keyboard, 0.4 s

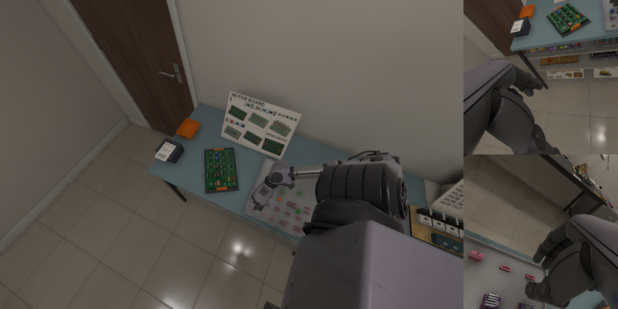R 147 852 209, -4 100 -4, -61 -6 -79, 28, tips 15 25 125, 22 69 125, 5 68 125, -11 40 66, -27 38 59. L -290 567 -236, 18 97 -17, 14 -20 -97, 96, tips 15 12 123, 26 -105 124, 5 -106 125, -16 -106 122, -40 -102 103. Base. Head -64 60. Camera 936, 0 87 50, 100 0 0

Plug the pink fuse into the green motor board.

R> d52 f19 s48 q15 x1
